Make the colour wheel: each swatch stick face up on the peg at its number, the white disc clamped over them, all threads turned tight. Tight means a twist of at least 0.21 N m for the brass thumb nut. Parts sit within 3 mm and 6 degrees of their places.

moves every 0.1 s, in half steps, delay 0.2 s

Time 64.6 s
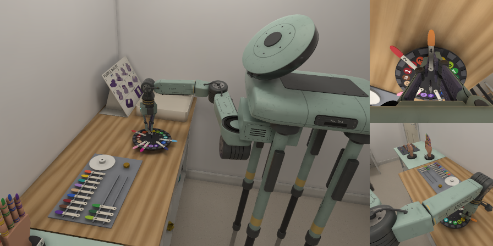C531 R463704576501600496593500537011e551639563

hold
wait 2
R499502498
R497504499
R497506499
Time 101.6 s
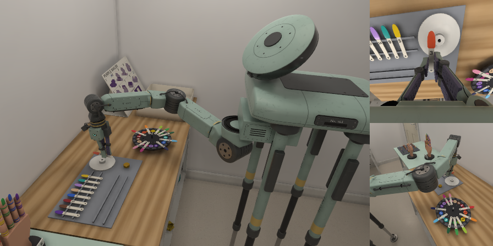C531 R422695500511599497525500597011e500642539

R562500627502530503500
R562500629502528503500
R562500627502528503500
R563500631503530501500
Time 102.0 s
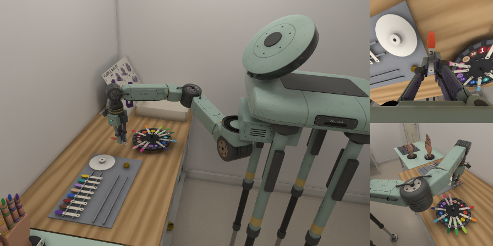C531 R435693527508600495546500589011e520641553

R560500623503528501500
R557502618504526502500
R549504599504522502500
R537510574503518501500e533512509
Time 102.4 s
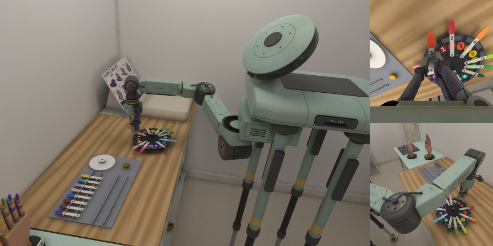C531 R448693553505600495563501578011e536641560

R519522540
R507532517500504500500
R501538504
R500536500
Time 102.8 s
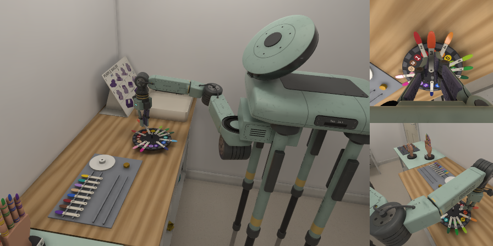C531 R457694572503600496574500567011e545643562

R500528500
R500516500
hold
hold
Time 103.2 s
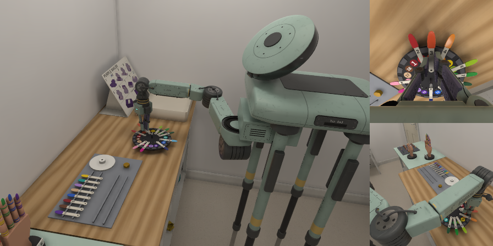C531 R457702573503600496574500567011e545646563

hold
R498504501502502499500
R497508499
R497510499500502500500
R500510500
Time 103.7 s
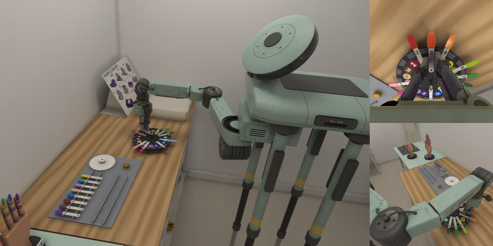C531 R457703573503600497575500567011e545647563

R500506500
hold
hold
R500500500500500500505
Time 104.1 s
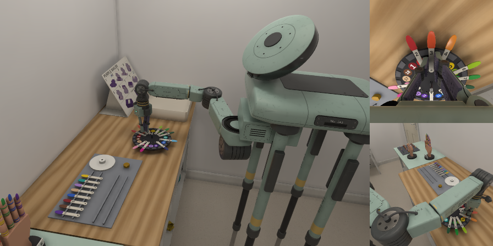C531 R457705573503600497575500566011e545647563

hold
hold
hold
hold
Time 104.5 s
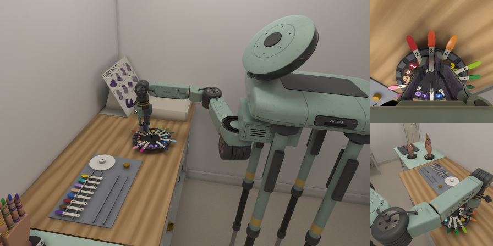C531 R457705573503600497575500566017e545647563

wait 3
R500502500
hold
hold
R500494500
R499484498
R494466487500496500500
R486454471500494500500
R473452441499488498500
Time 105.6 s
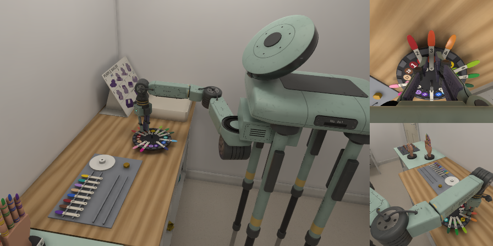C531 R457703573503600497575500566017e545647563

R460462411499480498500
R447474384498474497500
R442490373496474498500
R440498370496472498500
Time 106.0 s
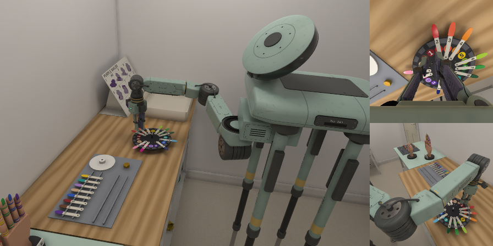C531 R451694559504600497567500574017e540642561

R436500365498470497500
R438500363498470497500
R438502366498472497500
R439500368498472497500
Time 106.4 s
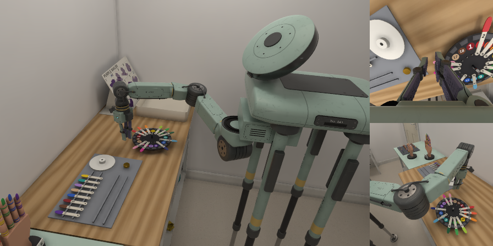C531 R438693531508600496551499586017e524640555

R436500365498472497500
R440506370498472497500
R441514371498472497500
R450530389499476498500
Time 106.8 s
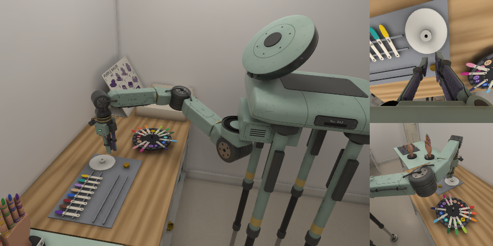C531 R425693503511599497532499595017e504640542

R459544410498480501500
R474552443498488501500
R485552469500494500500
R493538490
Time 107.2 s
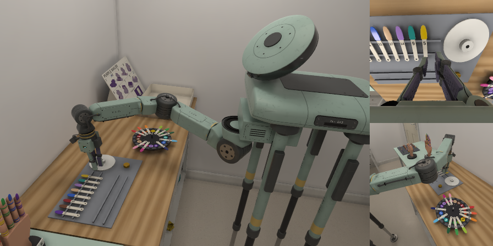C531 R416700481514599498516500599017e488644526

R499522498
R501508502498500501500
hold
hold
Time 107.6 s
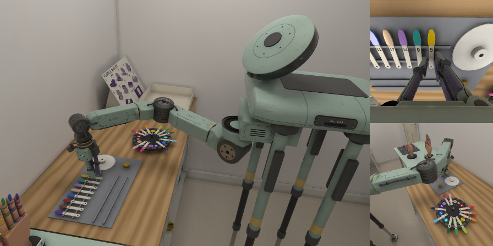C531 R415707479514599498515499599017e486648523

R500510500
R500520500
R500520500
R500512500
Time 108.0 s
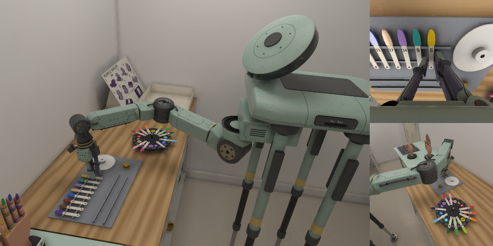C531 R415708479514599498515500599017e486648523

R500506500
hold
hold
R500504500500500500493
hold
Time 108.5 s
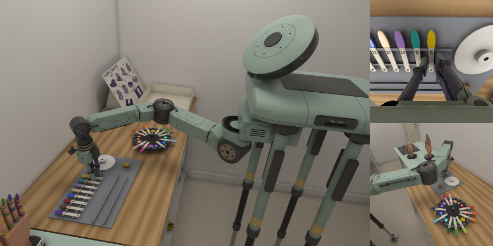C531 R415710479514599498515500599017e486650523

hold
hold
R499502498
hold
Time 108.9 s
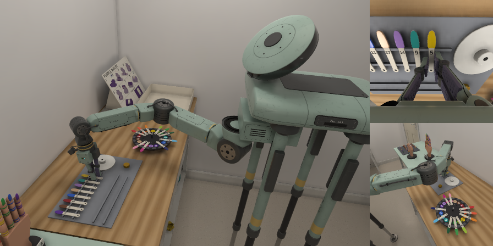C531 R415710479514599498515500599012e486650523

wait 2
R499492498
R501478502
R507456510500504500500e509488511
R515442526501512502500e517478522
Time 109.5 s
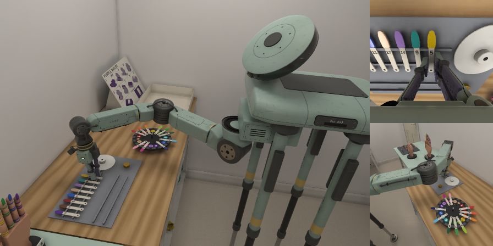C531 R415709479514599498515500599012e486649523

R530436557501524502500
R548440586499534503500
R561456610499544503500
R569476622501550502500
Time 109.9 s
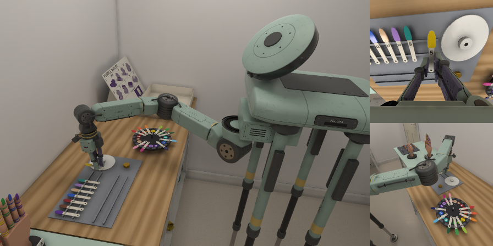C531 R419698487512599497526500597012e490645528

R572492627501552502500
R571498625501550502500
R574500629503552501500
R571500625503552501500
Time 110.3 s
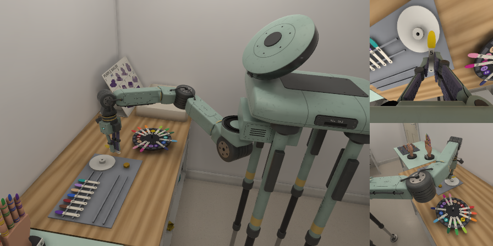C531 R431693509508599494554500584012e509641546

R571502628503552501500
R571500628503550501500
R569500625503550501500
R571500628503552501500e588504521
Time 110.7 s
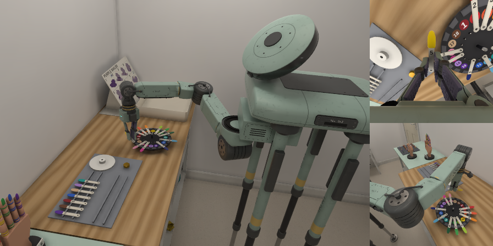C531 R446693535504600493581500559012e531639558

R569500622503550501500
R568502616504548499500
R554504596504540499500
R539510570504528499500
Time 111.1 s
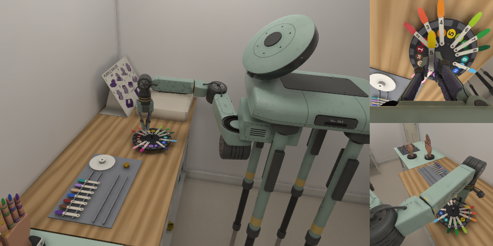C531 R462693565501600494598501522012e550640563

R523522542502516499500
R511532519502508499500
R501536504
R500536500
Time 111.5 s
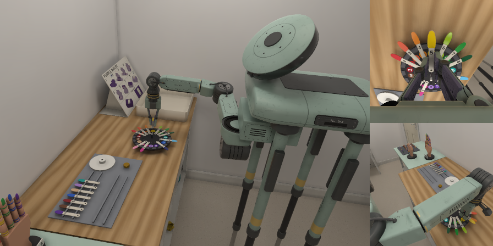C531 R469696578500600495600500504012e558640563

R500528500
R499516498
R499506498
hold
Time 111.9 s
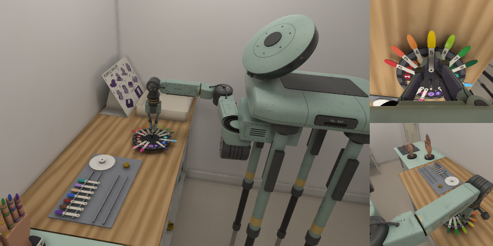C531 R470702578500600496600500503012e558643564

hold
R501504502
R501506502
R501508502
R500508500
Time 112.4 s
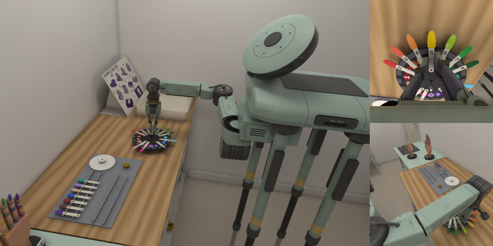C531 R470704578500600496600500503012e558644564

hold
hold
hold
R500500500500500500505
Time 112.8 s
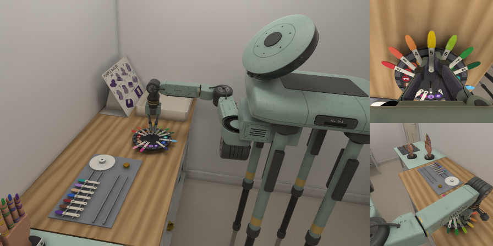C531 R470705578500600496600500503012e558644564

hold
hold
hold
hold
hold
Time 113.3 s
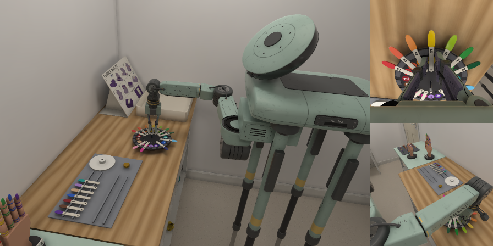C531 R470705578500600496600500503017e558644564

R500492500
R499482498500498500500
R493466490500496500500
R486456476498490501500
R473454448498480501500
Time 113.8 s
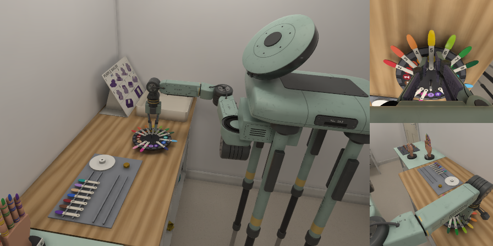C531 R469703578500600496600500504017e558643564

R458460422497470499500
R445476400497462499500
R439490387497458499500
R440500384496458498500
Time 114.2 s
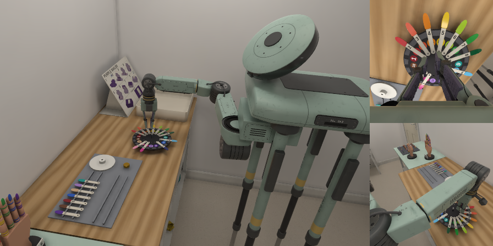C531 R465695568500600495599500516017e554639563

R439500382496456498500
R436500382497454499500e413506478
R437500383497456499500e413510474
R436500382497456499500e409512467
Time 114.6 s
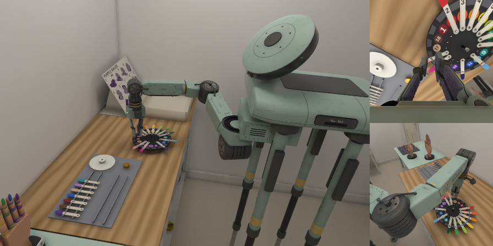C531 R450693541504600494587500549017e539638560

R438500385496458498500e407506458
R439500382496456498500e404504449
R438500385499456498500
R437500383499456498500
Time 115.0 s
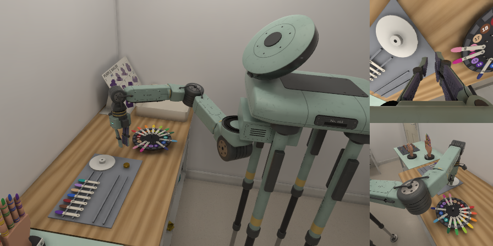C531 R439693520507600493570500571017e520640553

R439500387499458498500
R439506382497456499500
R441514390499458498500
R446530401499464498500
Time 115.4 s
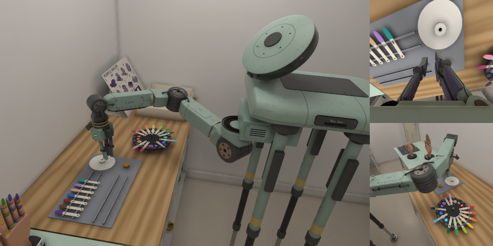C531 R425693493512599495541499591017e500641539

R457544421500470500500
R471554449498480501500
R486550476498490501500
R496538493
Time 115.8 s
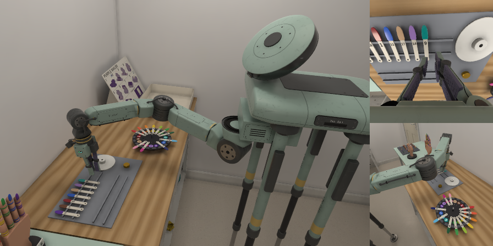C531 R416699475514599498519499598017e485644521

R497522499
hold
R501504502
hold
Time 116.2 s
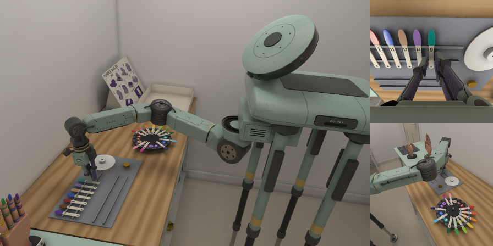C531 R414707472514599498514500599017e483648519

hold
R500508500
R500518500
R500520500
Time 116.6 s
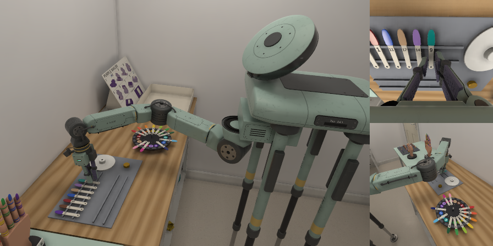C531 R414707472514599498515500599017e483649519

R498514501
hold
hold
R500502500500500500492
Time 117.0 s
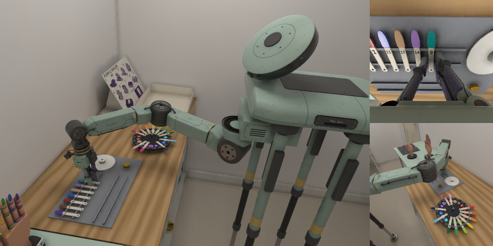C531 R414710472514599498515500599017e483650519

hold
hold
hold
hold
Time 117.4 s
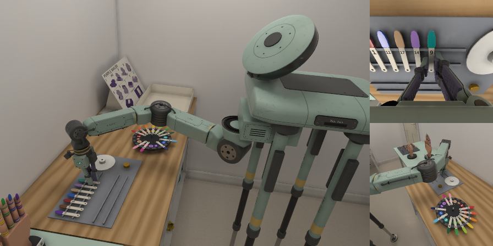C531 R414710472514599498515500599012e483650519

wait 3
R500492500
R501478502500502500500
R508456509500510500500
R519442521501520502500
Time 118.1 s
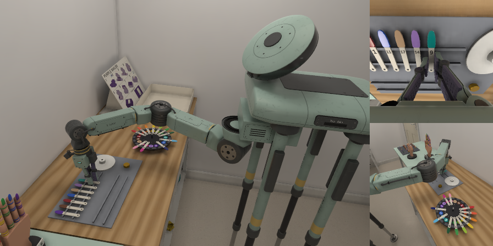C531 R414710472514599498515500599011e483650519

R537434545501540502500
R557438568501560502500
R574458590501578502500
R583478599501588502500e605482603
